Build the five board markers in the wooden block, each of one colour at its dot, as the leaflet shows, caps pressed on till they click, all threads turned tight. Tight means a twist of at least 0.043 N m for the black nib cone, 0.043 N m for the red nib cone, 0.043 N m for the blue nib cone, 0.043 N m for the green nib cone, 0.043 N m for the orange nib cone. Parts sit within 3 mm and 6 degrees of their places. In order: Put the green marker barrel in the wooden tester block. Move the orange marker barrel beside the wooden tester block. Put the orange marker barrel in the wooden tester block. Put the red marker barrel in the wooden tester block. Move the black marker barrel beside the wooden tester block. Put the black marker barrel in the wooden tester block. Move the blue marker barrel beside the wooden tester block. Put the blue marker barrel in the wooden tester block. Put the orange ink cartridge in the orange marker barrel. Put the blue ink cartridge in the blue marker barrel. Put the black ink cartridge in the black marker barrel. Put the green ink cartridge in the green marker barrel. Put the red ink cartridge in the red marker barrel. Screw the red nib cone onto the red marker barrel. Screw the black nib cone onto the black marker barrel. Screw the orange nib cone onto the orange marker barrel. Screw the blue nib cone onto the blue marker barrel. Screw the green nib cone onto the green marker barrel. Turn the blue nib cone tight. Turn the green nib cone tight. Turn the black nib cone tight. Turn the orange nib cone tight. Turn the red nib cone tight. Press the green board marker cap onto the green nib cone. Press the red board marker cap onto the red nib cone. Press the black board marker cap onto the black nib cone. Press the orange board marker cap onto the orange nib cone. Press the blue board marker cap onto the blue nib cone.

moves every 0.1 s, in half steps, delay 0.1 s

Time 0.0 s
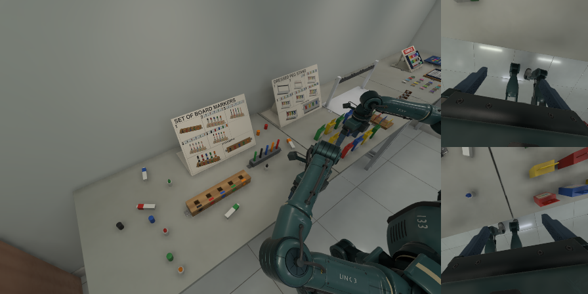C545 R647661423500600500586500552110e720617405 L574653345500600501586500551110e534612282

hold
R500496500 L500496500
R500488500e500488500 L500488500e500488500
R500478500e500476500 L500478500e500476500
R500468500e500466500 L500468500e500466500
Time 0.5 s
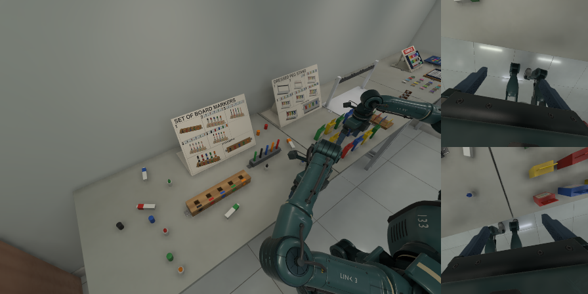C545 R647659423500600500586500552110e720616405 L574651345500600501586500551110e534611282

R500458500e500460500 L500458500e500460500
R500448500e498454500 L500448500e500454500
R500448500e498452500 L500446500e500452500
R500450500e500452500 L500450500e500452500
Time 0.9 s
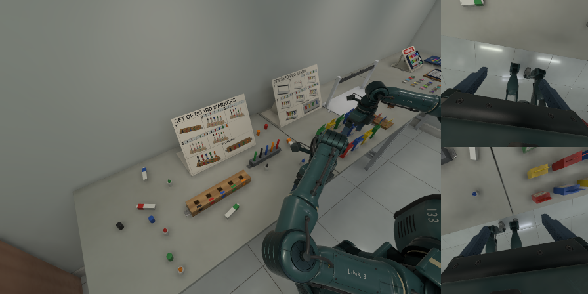C545 R647649423500600500586500552110e720607405 L574642345500600501586500551110e534603282

R500452500e500452500 L500452500e500452500
R500454500e500454500 L500454500e500454500
R500456500e500456500 L500456500e500456500
R500456500e500456500 L500458500e500456500
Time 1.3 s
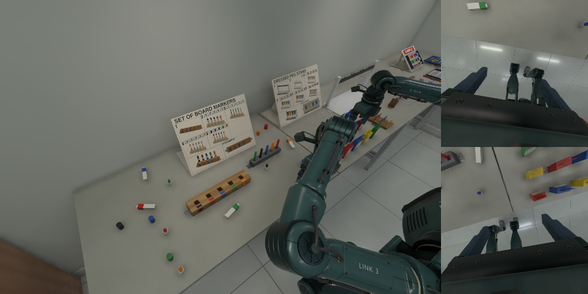C545 R647639423500600500586500552110e719597405 L574631345500600501586500551110e535592282

R500456500e500456500 L500456500e500456500
R500458500e500456500 L500456500e500456500
R500458500e500456500 L500458500e500456500
R500456500e500456500 L500456500e500456500
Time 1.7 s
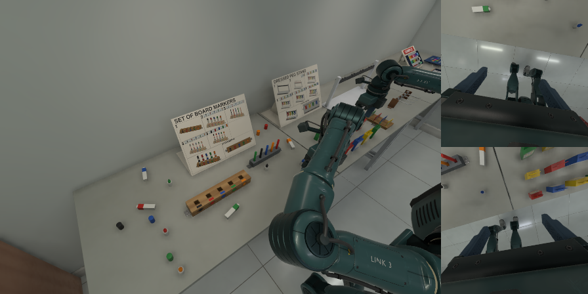C545 R647629423500600500586500552110e719588405 L574622345500600501586500551110e535583282

R500456500e500456500 L500456500e500458500
R500458500e500458500 L500458500e500458500
R500460500e500460500 L500462500e500458500
R500458500e500458500 L500458500e500458500
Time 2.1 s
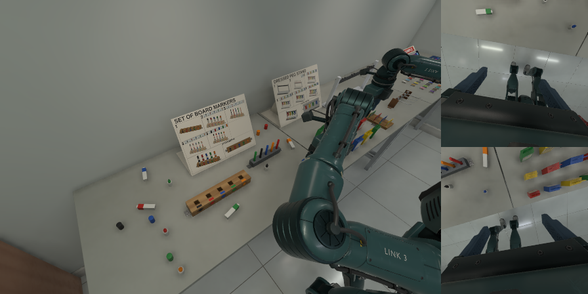C545 R647620423500600500586500552110e719578405 L574613345500600501586500551110e535574282

R500458500e500458500 L500458500e500458500
R500462500e500460500 L500462500e500460500
R500474500e502466502 L500474500e498466500
R500486500e502478502 L500486500e500478502
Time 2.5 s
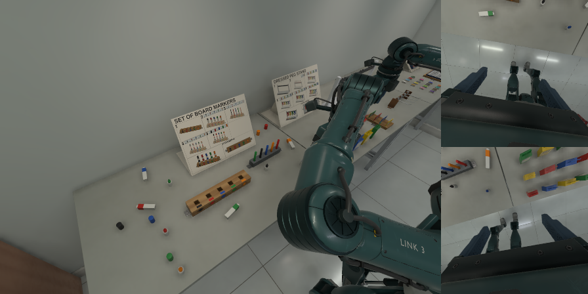C545 R647612423500600500586500552110e719569405 L574604345500600501586500551110e535565282

hold
hold
hold
hold
L500498500
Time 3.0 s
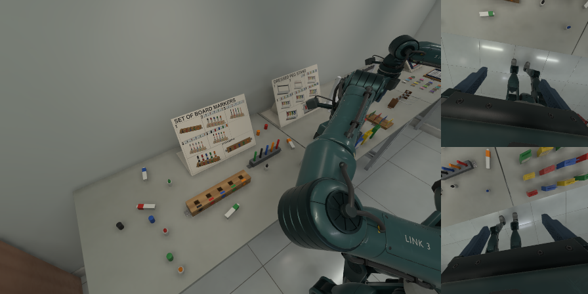C545 R647611423500600500586500552110e720567405 L574604345500600501586500551110e534562282

B501501500
B503504500
B507509501
B511515502
B516521502
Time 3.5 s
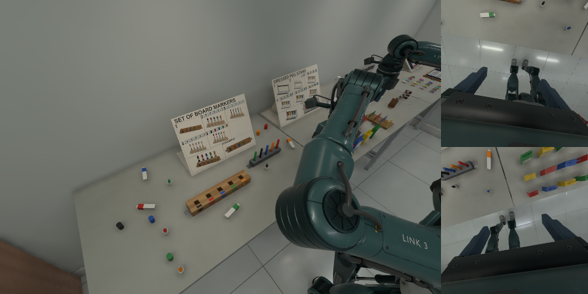C545 R645611423500600500586500552110e717567405 L572603345500600501586500551110e532562282

B519525502
B522528503
B524532503
B526535503
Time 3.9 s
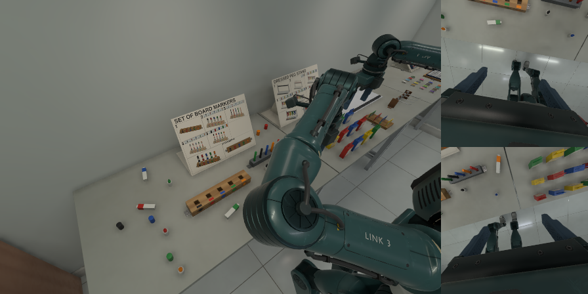C545 R631611425500600500585500552110e704567407 L559603346500600501585500552110e520562283

B528537503
B529538504
B529537504
B528536503
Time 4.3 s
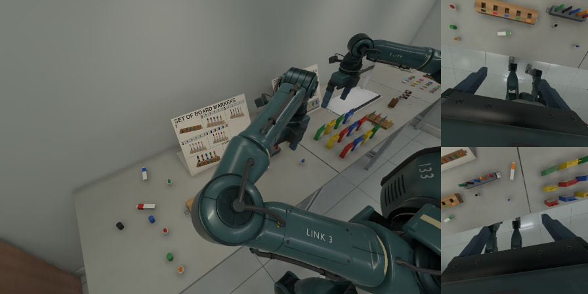C545 R610611426500600500585500553110e684567409 L539603347500600501585500553110e500562283

B526535503
B525534503
B523531503
B520526503
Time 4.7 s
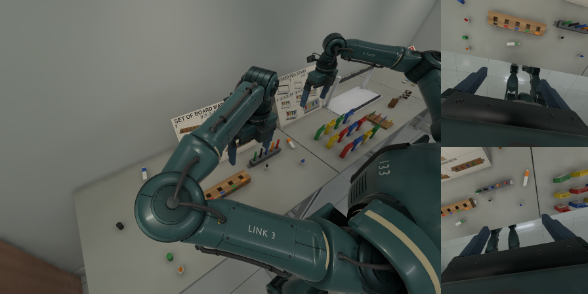C545 R590611428500600500584500554110e663567411 L519603348500600501584500554110e482562284

B517522502
B514517501
B510513501
B505507501
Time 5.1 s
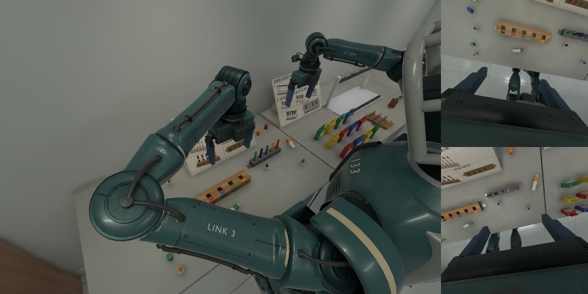C545 R577611429500600500584500555110e650567413 L507603348500600501584499554110e469562284

hold
B501501500
hold
B502502500
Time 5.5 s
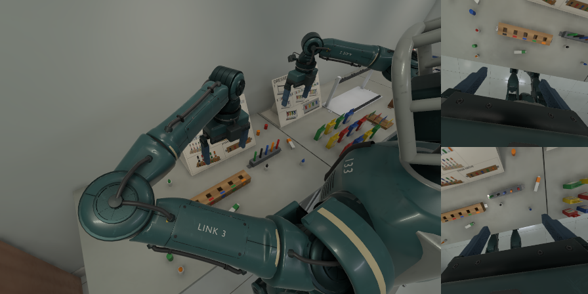C545 R575611429500600500584500555110e648567413 L505603348500600501584500554110e467562284

B502503501
B503504501
B503505500
B504505500
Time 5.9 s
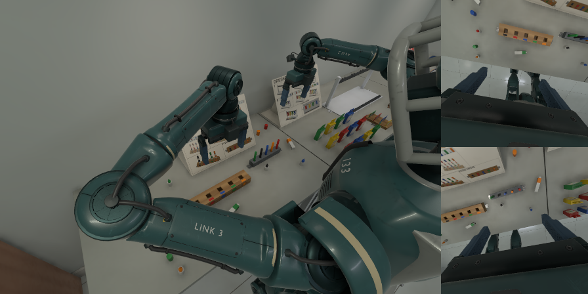C545 R573611429500600500584500555110e646567413 L503603348500600501584500554110e466562284

B504505500
B505506501
B505507501
B506507501
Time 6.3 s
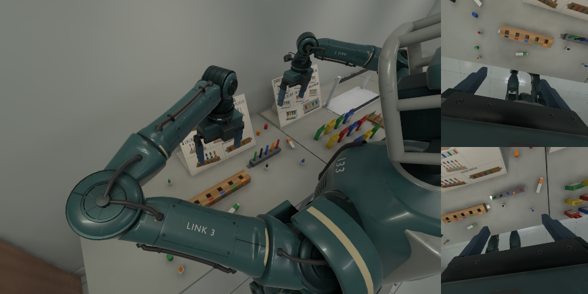C545 R570611429500600500584500555110e643567414 L500603349500600501584500554110e463562284

B506508500
B506508501
B506508501
B506508501
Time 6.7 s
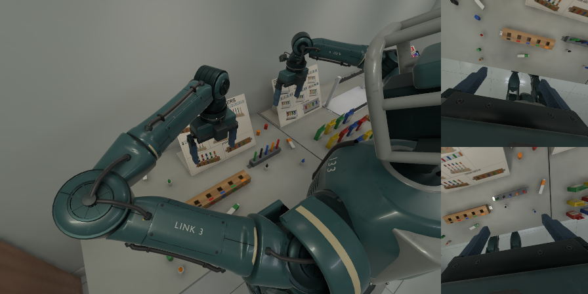C545 R566611430500600500583500555110e639567414 L496603349500600501584500555110e459562284

B506509500
B507509501
B507509501
B507508501
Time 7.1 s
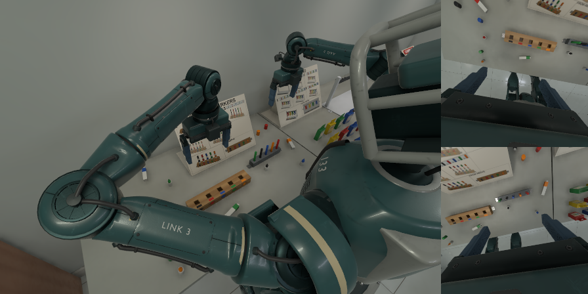C545 R561611430500600500583500555110e634567414 L491603349500600501584500555110e454562284

B506508501
B506508501
B506509501
B507509500
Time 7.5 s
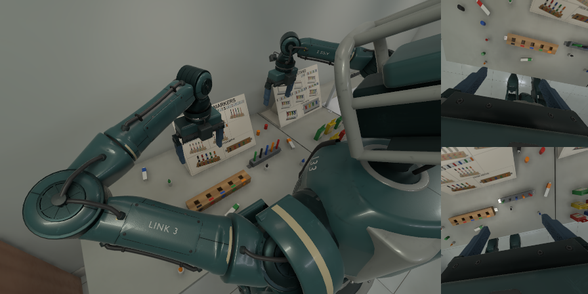C545 R556611430500600500583500556110e629567415 L486603349500600501583500555110e450562284

B506508500
B506507501
B505506501
B505506501
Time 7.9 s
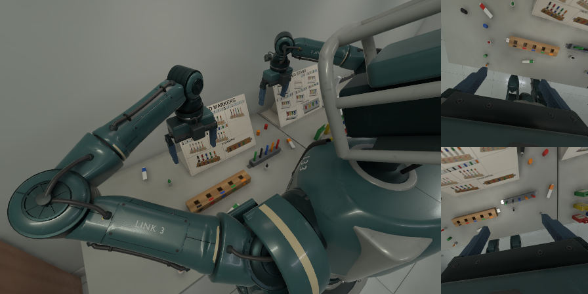C545 R551611430500600500583500556110e625567415 L482603349500600501583500555110e445562284

B504506500
B504505500
B503504500
B503504501
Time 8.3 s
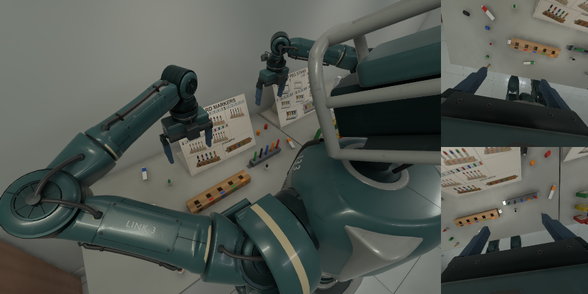C545 R548611431500600500583500556110e622567416 L479603349500600501583499555110e442562284

hold
B502502500
hold
hold
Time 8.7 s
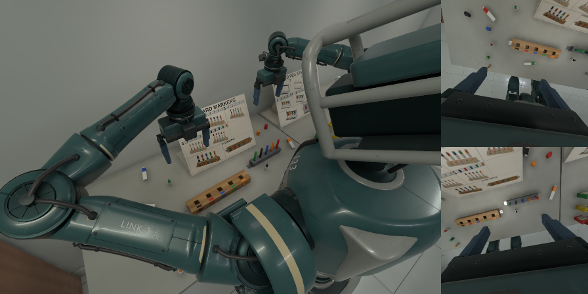C545 R546611431500600500583500556110e620567416 L477603349500600501583499555110e441562284

hold
hold
hold
hold
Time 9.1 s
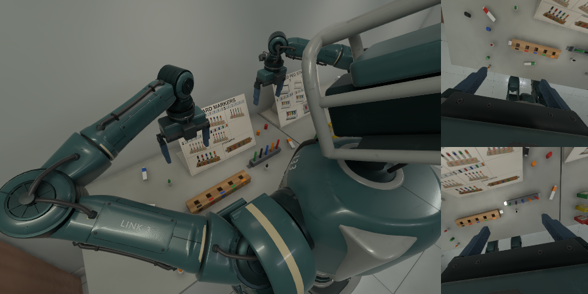C545 R546611431500600500583500556110e620567416 L477603349500600501583500555110e441562284

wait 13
R500502500 L500502500
R500512500e500512500 L500512500e500512500
R500528500e500528500 L500526500e500528500
R500542500e500540500 L500542500e500540500
R500552500e500546502 L500552500e498546500
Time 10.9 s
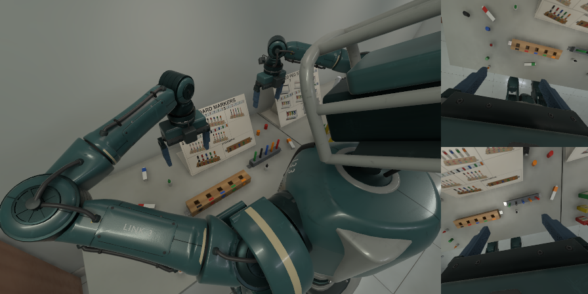C545 R546615431500600500583500556110e620570416 L477607349500600501583500555110e441565284

R500548500e500544502 L500548500e498544500
R500538500e500538500 L500540500e500538500
R500538500e500538500 L500538500e500538500
R500538500e500538500 L500538500e500538500
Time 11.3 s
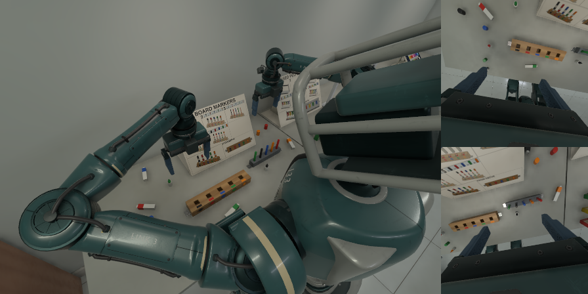C545 R546625431500600500583500556110e620579416 L477617349500600501583500555110e440574284

R500536500e500536500 L500536500e500538500
R500536500e500536500 L500536500e500538500
R500532500e500536498 L500532500e502536500
R500518500e498526498 L500518500e502524500
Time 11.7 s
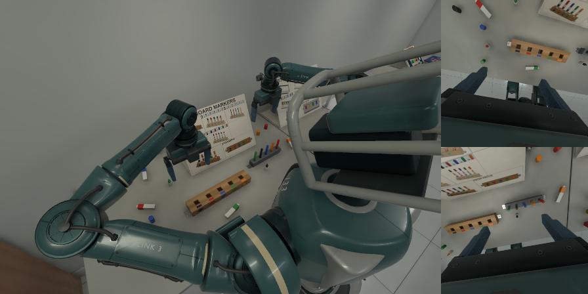C545 R546633431500600500583500556110e620587416 L477625349500600501583500555110e440582284

hold
hold
R500500500
hold
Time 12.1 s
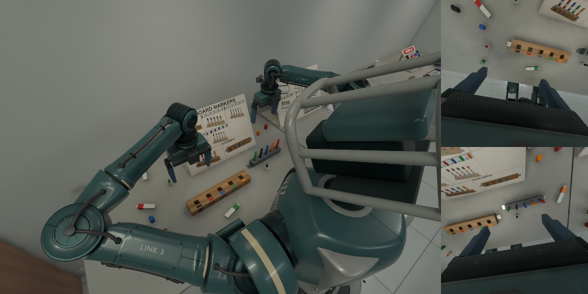C545 R546634431500600500583500556110e620590416 L477626349500600501583500555110e441585284

R500502500500500500460 L500502500500500500460
R509500504500500500460 L507504503500502500460
R523498512500500500460 L517508505498504500460
R548514525500504500460 L538528507493516505460
R575540540500510500460 L557556511486536511460
